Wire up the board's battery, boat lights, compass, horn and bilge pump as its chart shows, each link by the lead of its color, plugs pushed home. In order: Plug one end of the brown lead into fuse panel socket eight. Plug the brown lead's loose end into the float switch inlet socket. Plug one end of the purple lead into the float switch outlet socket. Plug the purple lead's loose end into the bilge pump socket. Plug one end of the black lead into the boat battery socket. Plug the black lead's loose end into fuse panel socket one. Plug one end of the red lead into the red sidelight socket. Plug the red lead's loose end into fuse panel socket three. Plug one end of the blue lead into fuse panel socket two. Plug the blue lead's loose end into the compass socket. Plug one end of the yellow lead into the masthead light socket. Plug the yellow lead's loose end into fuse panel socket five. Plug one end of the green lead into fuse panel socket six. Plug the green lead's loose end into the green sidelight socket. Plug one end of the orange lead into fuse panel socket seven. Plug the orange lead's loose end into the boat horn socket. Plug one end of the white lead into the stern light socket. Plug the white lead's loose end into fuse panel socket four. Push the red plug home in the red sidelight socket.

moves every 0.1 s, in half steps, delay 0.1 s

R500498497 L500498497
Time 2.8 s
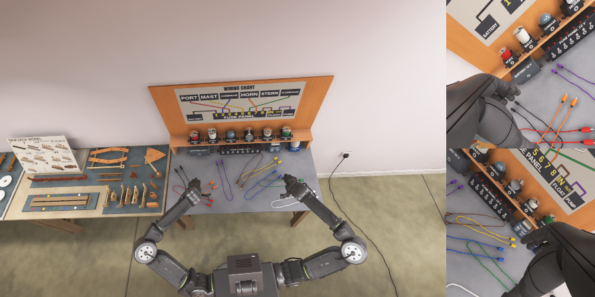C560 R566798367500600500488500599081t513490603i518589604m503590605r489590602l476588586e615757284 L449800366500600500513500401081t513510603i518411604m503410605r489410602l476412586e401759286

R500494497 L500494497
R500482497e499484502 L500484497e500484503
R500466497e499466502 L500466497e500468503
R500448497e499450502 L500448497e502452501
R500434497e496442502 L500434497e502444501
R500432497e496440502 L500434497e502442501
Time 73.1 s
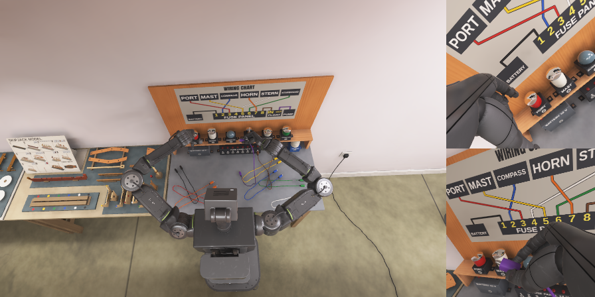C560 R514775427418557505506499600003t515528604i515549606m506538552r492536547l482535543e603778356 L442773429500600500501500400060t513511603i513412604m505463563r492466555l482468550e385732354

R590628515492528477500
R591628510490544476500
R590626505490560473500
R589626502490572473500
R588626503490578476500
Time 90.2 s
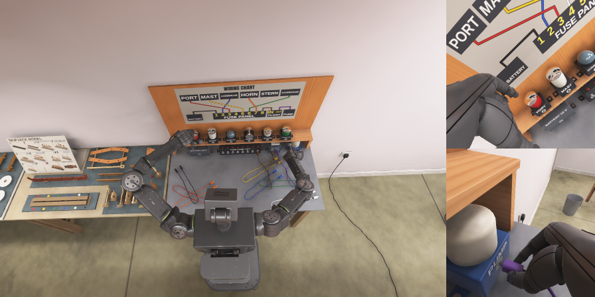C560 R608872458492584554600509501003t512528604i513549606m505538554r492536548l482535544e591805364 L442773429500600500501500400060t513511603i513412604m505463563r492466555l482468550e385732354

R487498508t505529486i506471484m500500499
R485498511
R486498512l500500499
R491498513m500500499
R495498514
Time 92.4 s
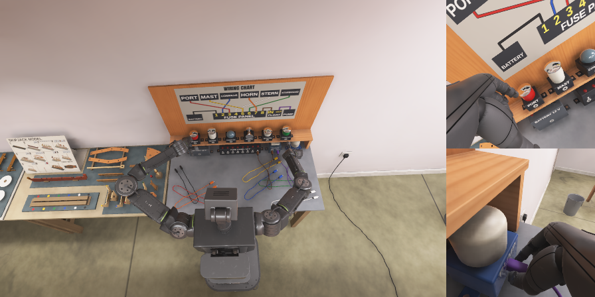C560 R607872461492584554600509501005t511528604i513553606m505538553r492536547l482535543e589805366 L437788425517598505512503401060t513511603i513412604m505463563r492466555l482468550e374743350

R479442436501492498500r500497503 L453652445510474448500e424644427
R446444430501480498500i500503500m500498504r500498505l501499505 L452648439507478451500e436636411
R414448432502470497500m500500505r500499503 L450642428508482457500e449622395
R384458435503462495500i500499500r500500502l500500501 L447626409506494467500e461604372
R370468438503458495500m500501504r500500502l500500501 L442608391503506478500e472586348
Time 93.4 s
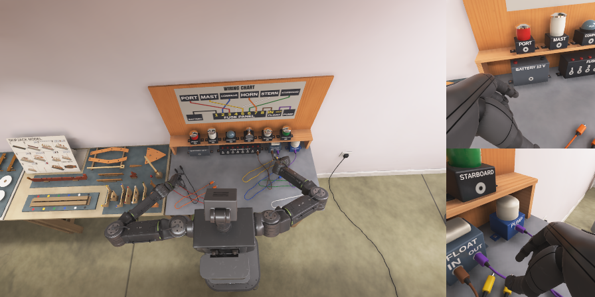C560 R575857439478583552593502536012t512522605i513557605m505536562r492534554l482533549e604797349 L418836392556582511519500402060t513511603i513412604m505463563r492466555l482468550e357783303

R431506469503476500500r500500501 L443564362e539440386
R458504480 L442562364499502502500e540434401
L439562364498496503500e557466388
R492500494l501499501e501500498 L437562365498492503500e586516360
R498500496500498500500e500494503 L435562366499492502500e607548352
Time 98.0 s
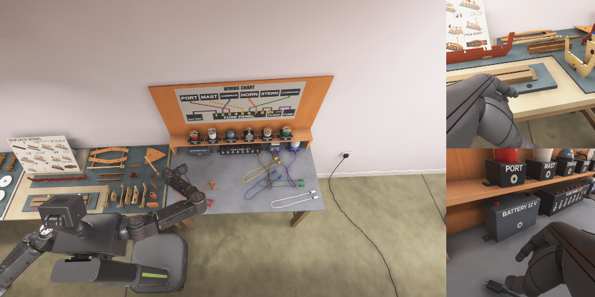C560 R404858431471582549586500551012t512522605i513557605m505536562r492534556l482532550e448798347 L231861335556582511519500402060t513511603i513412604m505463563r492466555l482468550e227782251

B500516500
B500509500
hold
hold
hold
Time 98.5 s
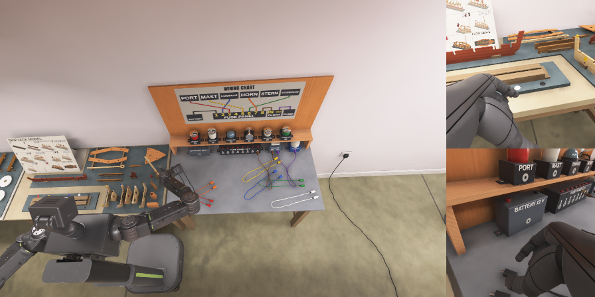C560 R397858431471582549586500551012t512522605i513557605m505536562r492534556l482532550e440798347 L224861335556582511519500402060t513511603i513412604m505463563r492466555l482468550e220782251

hold
hold
R504522501t501498500i500502500
R509542504
R510542503
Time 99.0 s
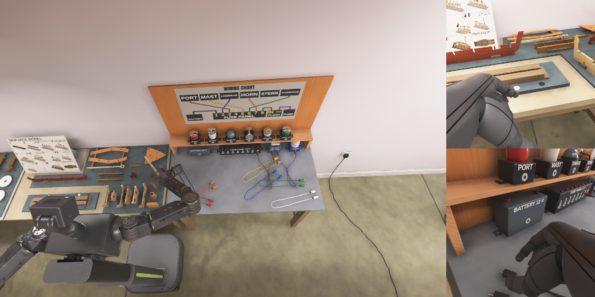C560 R397859431470582549586500551013t512521605i513557605m505536562r492534556l482532550e440798347 L224861335556582511519500402060t513511603i513412604m505463563r492466555l482468550e220782251

R508526503
R503510500501502498500
R501502498
hold
R501500498500500500500
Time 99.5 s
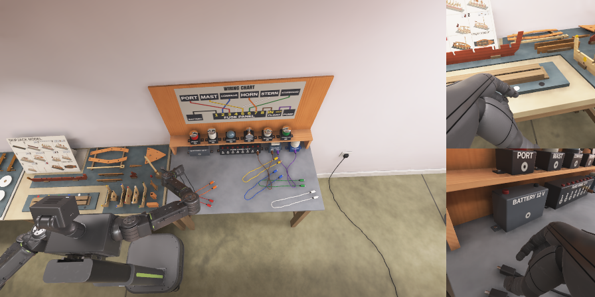C560 R399864431471582549586500551015t513520605i513559605m505536562r492534556l482532550e439801347 L225861335556582511519500402060t513511603i513412604m505463563r492466555l482468550e220782251

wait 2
R503506507
R505514513
R511528522
R515538528
R513550526
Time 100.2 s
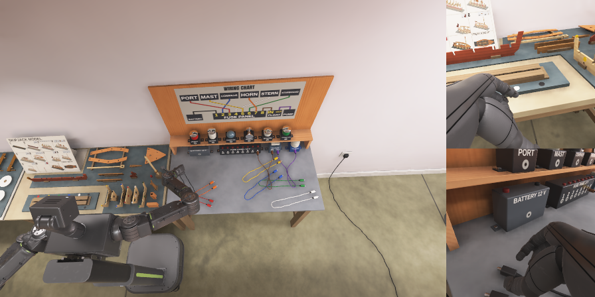C560 R399866433471582549586500551015t513520605i513559605m505536562r492534556l482532550e438802348 L225861335556582511519500402060t513511603i513412604m505463563r492466555l482468550e220782251

R511554520500502500500
R505548511
R502536504
hold
R501510498
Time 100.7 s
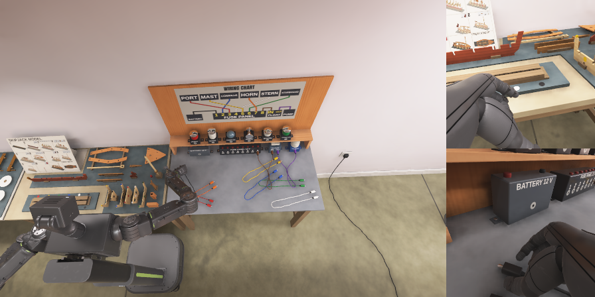C560 R401876437471582549586500550015t513520605i513559605m505536562r492534556l482532550e435806351 L225861335556582511519500402060t513511603i513412604m505463563r492466555l482468550e220782251

hold
hold
hold
Rt500504500i500497500
Rt500506500i500495500
Ri500495500
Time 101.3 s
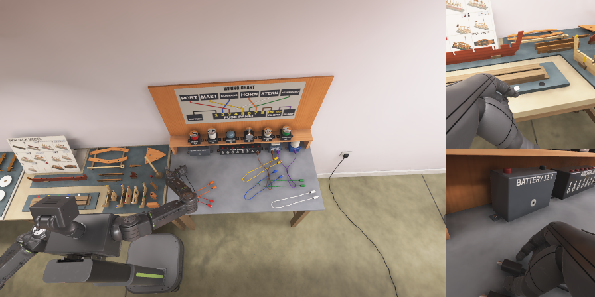C560 R401877437471582550586500550015t513520605i513558605m505536562r492534556l482532550e435807351 L225861335556582511519500402060t513511603i513412604m505463563r492466555l482468550e220782251

Rt500505500i500495500
Rt499504500i500495500
Rt499505500i500495500
Rt499505500i500494500
Rt500504499i501496499
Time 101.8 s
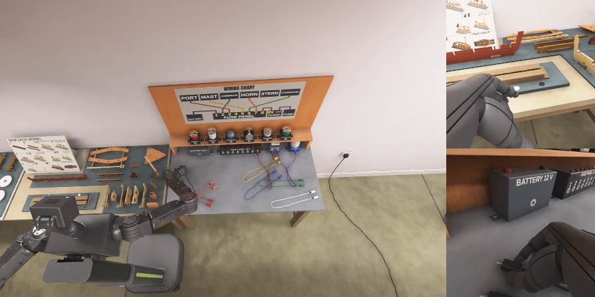C560 R401877437471582550586500550004t513527605i513552606m505536562r492534556l482532550e435807351 L225861335556582511519500402060t513511603i513412604m505463563r492466555l482468550e220782251

Rt501508497i502491497m500500498r500500498l500500498
Rt501510496i502489496m500500497
Rt501507498i501494498r500500497
Rt500505498i500496498m500500497l501500498
Rm500500497r500500498
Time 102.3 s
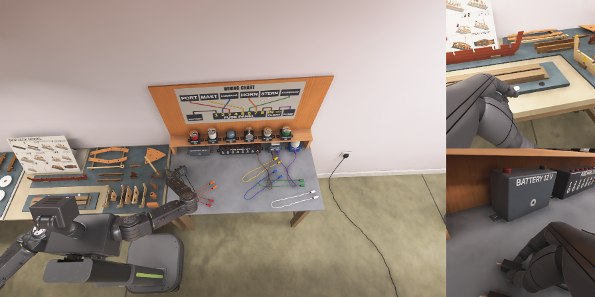C560 R401877437471582550586500550003t513528605i514550606m505536560r492534554l482533548e435807351 L225861335556582511519500402060t513511603i513412604m505463563r492466555l482468550e220782251

Rr500500498l500500498
Rm500500498l500501499
hold
hold
R503474495502496501500t501509498i501491498m500500499r500501499l500501499e513480495 L500500497
R506446487502492501500i501490497m500501498r500501498l500500498e526462484 L498500496e493492503
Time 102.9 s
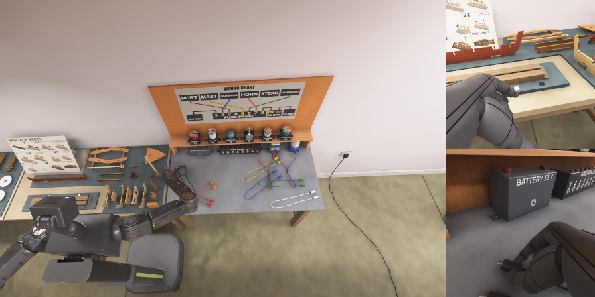C560 R401877437471582550586500550003t513528604i513551605m505537556r492534551l482534546e435807351 L225861335556582511519500402060t513511603i513412604m505463563r492466555l482468550e220782251

R509410480504480505500t501510497i502490497m500500498l500500498e545440463 L496500495e495490504
R511384474507468507500t501511496i502489496m500500498r500500498l500500498e559426441 L496500492e495488507
R514362470511454512500t501514495i502487495m500501498r500501498e564416420
R513348468514444515500t502515495i503485494l500501499e561410406
R514340466516438516500t502517494i503483493 L501498496
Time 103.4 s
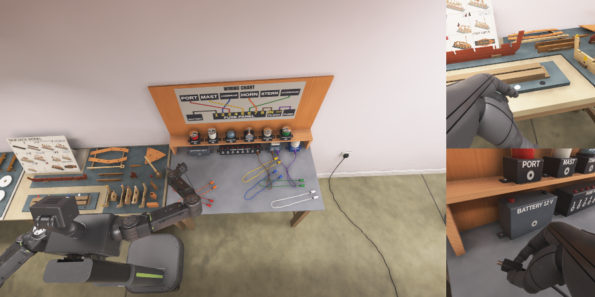C560 R403858433459579546576501565003t513529604i513550605m505538553r492535548l482534543e443796343 L224861334556582511519500402060t513511603i513412604m505463563r492466555l482468550e220780252

R514336463516438516500t502520493i503481492r499501499
R515334462516446519500t503521491i503479490 L500500497
R514332459517456522500
R514332456514466525500
R514332456513472526500
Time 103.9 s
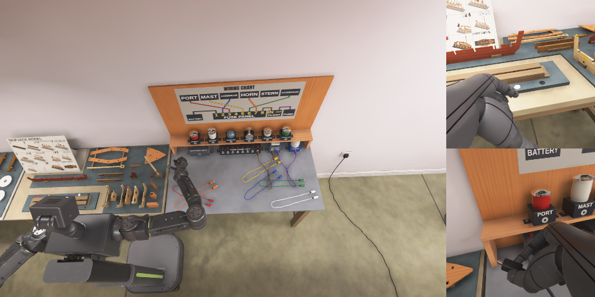C560 R405827425436569534548501588002t513529604i513550605m505538553r491536547l482535543e451781325 L224861334556582511519500402060t513511603i513412604m505463563r492466555l482468550e220780252

R513334453513476526500
R512336452513476526500e505484435
R512336452512476528500
R510336451512476528500
R511336454510480527500
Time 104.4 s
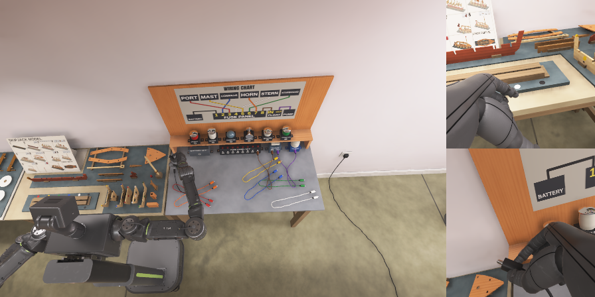C560 R407795416421555528534501594002t513529604i513550605m505538553r491536547l482535543e452775310 L224861334556582511519500402060t513511603i513412604m505463563r492466555l482468550e220780252

R510336455512484525500
R508336461510492524500
R506334470509502521500
R503332475508510520500
R503332478508514520500
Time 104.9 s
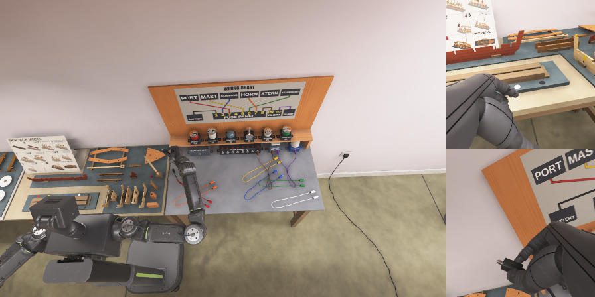C560 R409762408412540526529499596002t513529604i513550605m505538553r491536547l482535543e452775306 L224861334556582511519500402060t513511603i513412604m505463563r492466555l482468550e220780252

R502334480506516519500
R502334480507518517500
R502334480507518517500
R503336482509518519500
R503348482507518517500
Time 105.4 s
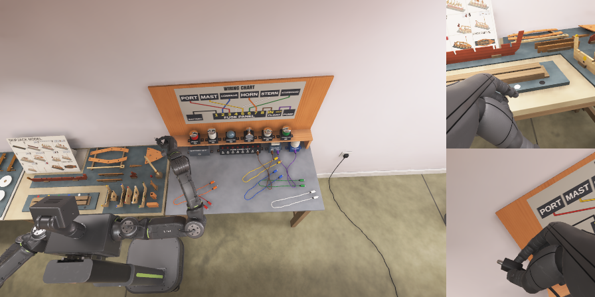C560 R410729405412528538539499592002t513529604i513550605m505538553r491536547l482535543e452773314 L224861334556582511519500402060t513511603i513412604m505463563r492466555l482468550e220780252

R502364484506516516500e483462583
R499390487505512513500
R498416489505510511500
R497448493
hold
